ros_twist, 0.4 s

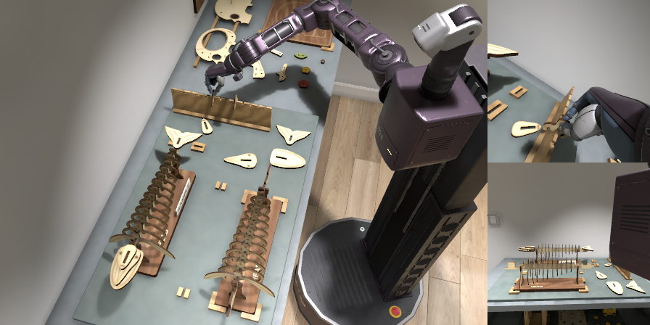R 506 -447 147, 16 11 -98, 86 -50 9, 0, tips 13 32 104, 15 44 105, 5 37 60, -8 34 54, -18 33 49. Base. Camera 637 659 1289, -12 -57 -81, -98 21 0

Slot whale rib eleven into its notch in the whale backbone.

twist: {linear: {x: -0.002, y: 0.010, z: 0.111}, angular: {x: 0.00, y: 0.00, z: 0.05}}
gripper: {position: 0.000}
thumb: {thumb_x: 0.000, thumb_y: 0.000, thumb_z: 0.000}
index: {index_x: 0.000, index_y: 0.000, index_z: 0.000}
middle: {middle_x: 0.000, middle_y: 0.000, middle_z: -0.008}
ring: {ring_x: 0.000, ring_y: 0.000, ring_z: -0.004}
little: {little_x: -0.001, little_y: 0.000, little_z: -0.003}
cmd_vel: {linear: {x: 0.000, y: 0.000}, angular: {z: 0.000}}
